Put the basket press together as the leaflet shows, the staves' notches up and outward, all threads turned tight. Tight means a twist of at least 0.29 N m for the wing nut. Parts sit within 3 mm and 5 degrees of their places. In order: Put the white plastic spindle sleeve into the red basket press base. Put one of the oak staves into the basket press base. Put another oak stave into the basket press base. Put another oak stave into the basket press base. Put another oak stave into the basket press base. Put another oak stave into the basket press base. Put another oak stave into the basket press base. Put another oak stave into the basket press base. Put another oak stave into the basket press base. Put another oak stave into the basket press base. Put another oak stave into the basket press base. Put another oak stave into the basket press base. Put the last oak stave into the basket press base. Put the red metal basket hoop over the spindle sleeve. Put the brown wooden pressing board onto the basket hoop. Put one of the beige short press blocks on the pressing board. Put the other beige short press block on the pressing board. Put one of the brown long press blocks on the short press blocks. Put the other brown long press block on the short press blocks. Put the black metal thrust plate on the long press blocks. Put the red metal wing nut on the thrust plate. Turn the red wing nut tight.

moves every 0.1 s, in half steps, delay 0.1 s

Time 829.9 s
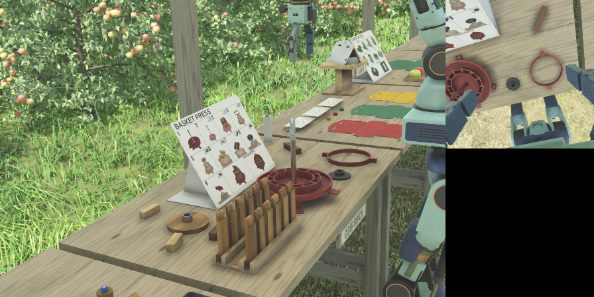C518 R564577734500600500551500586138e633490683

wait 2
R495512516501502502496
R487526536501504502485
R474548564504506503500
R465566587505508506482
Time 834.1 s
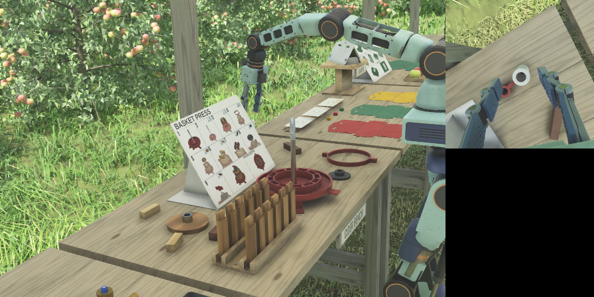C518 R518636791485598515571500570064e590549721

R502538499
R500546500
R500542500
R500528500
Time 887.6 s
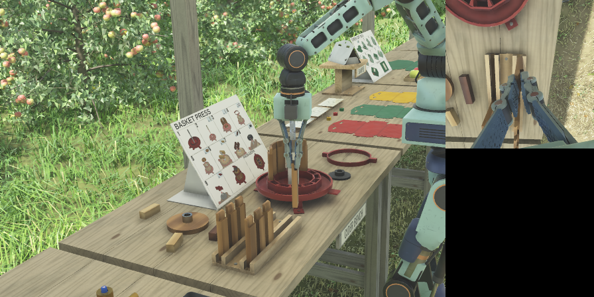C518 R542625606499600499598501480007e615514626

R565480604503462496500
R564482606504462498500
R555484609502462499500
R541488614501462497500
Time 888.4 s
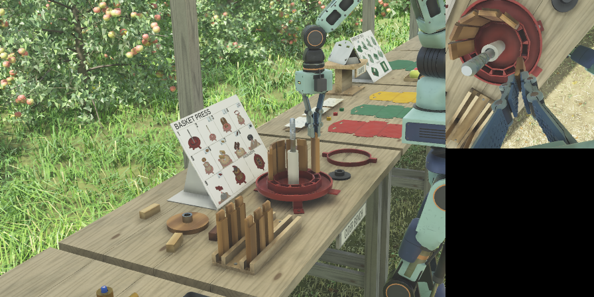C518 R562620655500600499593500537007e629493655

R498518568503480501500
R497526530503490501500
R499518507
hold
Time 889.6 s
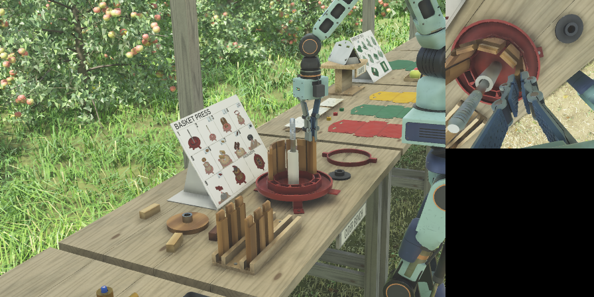C518 R561628668500600500587501549007e623495659

R500524500
R500518500
R500508500
hold
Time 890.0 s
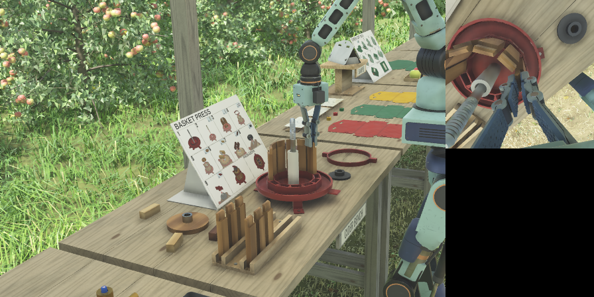C518 R561632668500600499587501549007e620497658

hold
R500504500500500500517
hold
hold
hold
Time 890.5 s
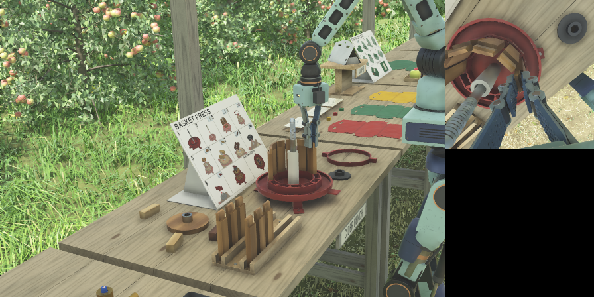C518 R561633668500600499587501549016e619497658

hold
hold
hold
hold
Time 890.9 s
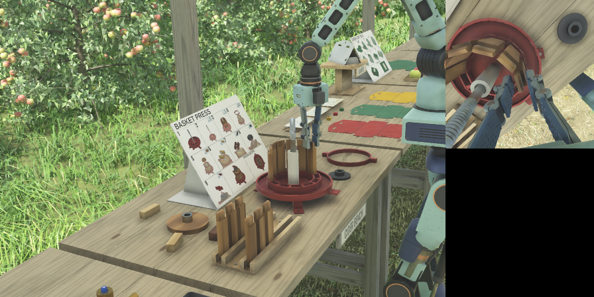C518 R561633668499600499587501549024e619497658

R500480500
R500454500
R500420500
R500392500
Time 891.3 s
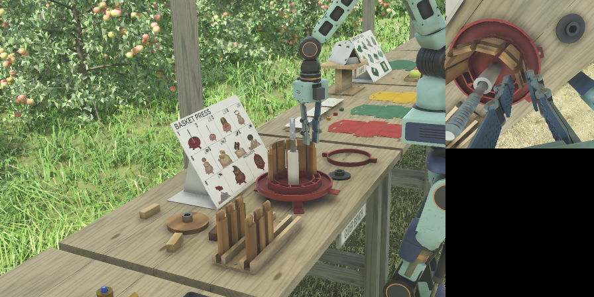C518 R561628668499600499587501549024e623495659

R500376500
R501382502
R500410500
R500444500
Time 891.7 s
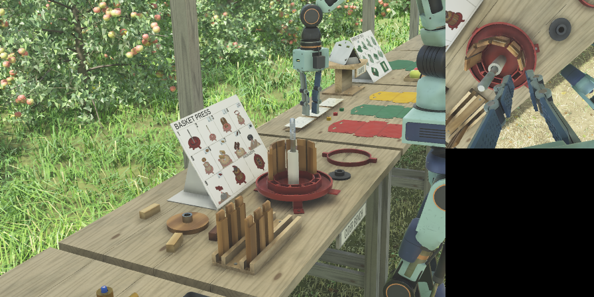C518 R561603668499600499587501549024e638489664

R500474500
hold
R500500500
hold
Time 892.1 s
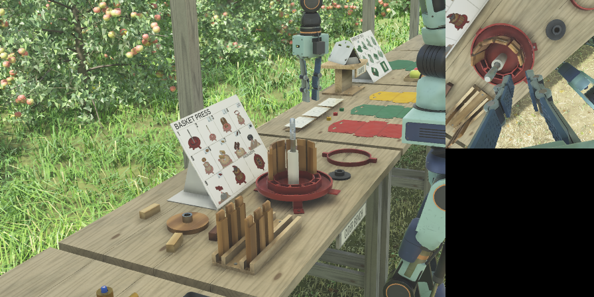C518 R561595668499600499587501549024e642488666

hold
B500501500
B500504500
B500507500
B500510500
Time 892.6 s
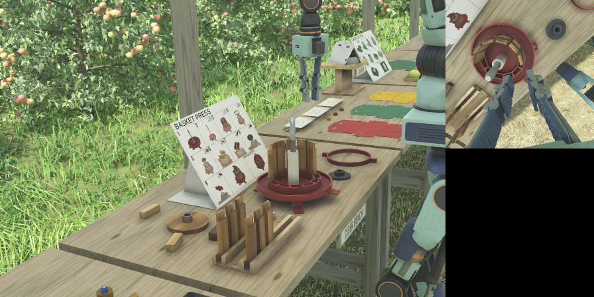C518 R561595667499600499587501549024e641488665

B500512500
B500515500
B500519500
B500522500
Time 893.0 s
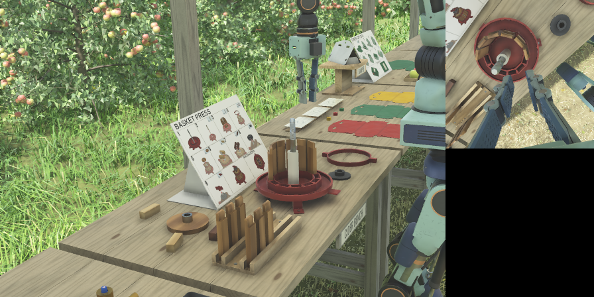C518 R558595662499600499587501549024e638488661

B500524500
B500526500
B500528500
B500530500
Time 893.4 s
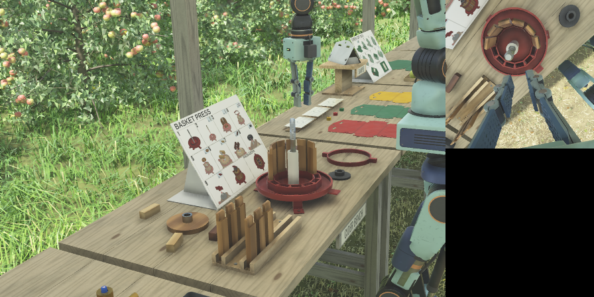C518 R552595652499600499587501549024e633488652

B500532501
B500534501
B500535500
B500536500
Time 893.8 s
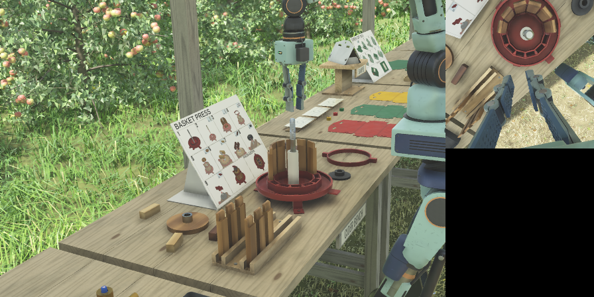C518 R545595640499600499587501549024e626488640

B501537500
B501539500
B500539500
B500539500
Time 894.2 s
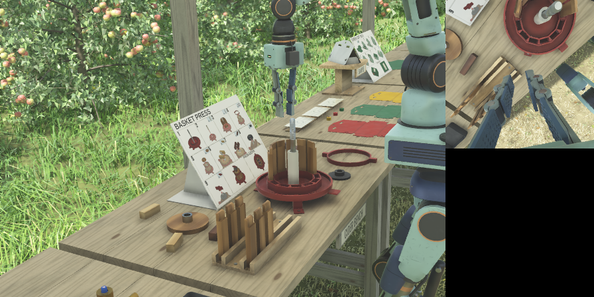C518 R536595625499600499587501549024e617488626

B500539500
B500538500
B500538500
B500536501
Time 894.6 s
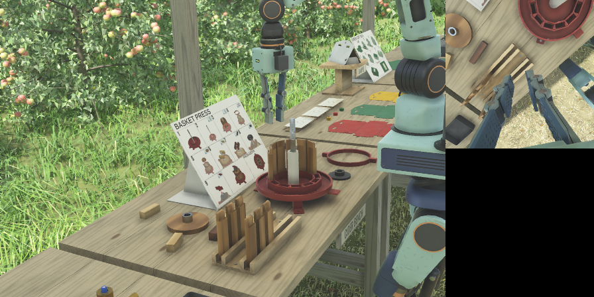C518 R528595610499600499587501549024e609488610

B500535501
B500534500
B500533500
B500532500
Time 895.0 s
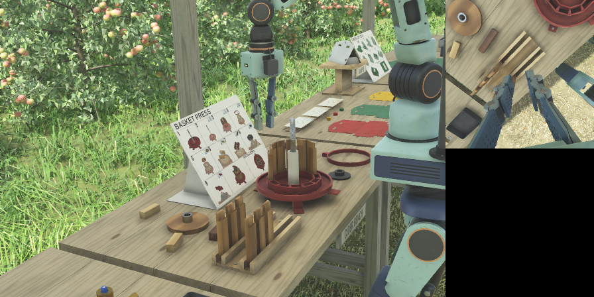C518 R520595597499600499587501549024e601488597

B500530500
B500527500
B500524500
B500522500
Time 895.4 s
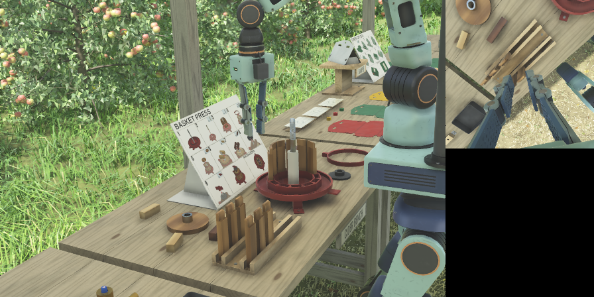C518 R513595586500600500587501549024e594488585

B500520500
B500517500
B500515500
B500512500
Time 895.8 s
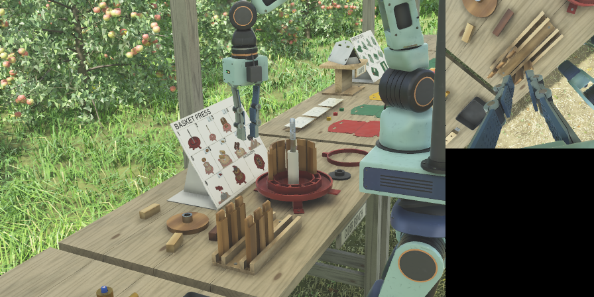C518 R509595578499600500587501549024e590488578

B500508500
B500505500
hold
hold
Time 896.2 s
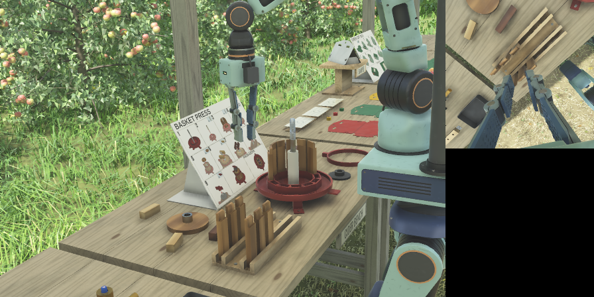C518 R507595576499600500587501549024e588488574

hold
R497510504500516500500
R492522506500538500503
R487536509500562500500
